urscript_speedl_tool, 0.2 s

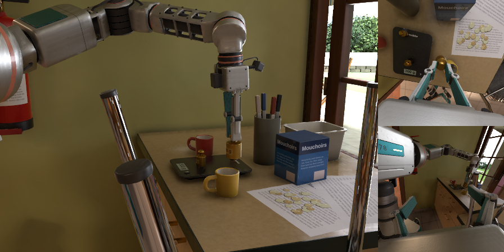R -304 149 477, 12 7 99, 93 -37 -9, 144. L 118 268 1043, 7 100 3, 26 1 -97, 26. Camera 421, 0 23 97, 100 0 0

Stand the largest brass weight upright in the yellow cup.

speedl(in_tool([0.000, 0.000, 0.000, 0.00, 0.00, 0.00]), a=5) # right
rq_move(0) # right
speedl(in_tool([-0.079, 0.107, -0.002, -0.01, -0.01, -0.19]), a=5) # left
rq_move(229) # left
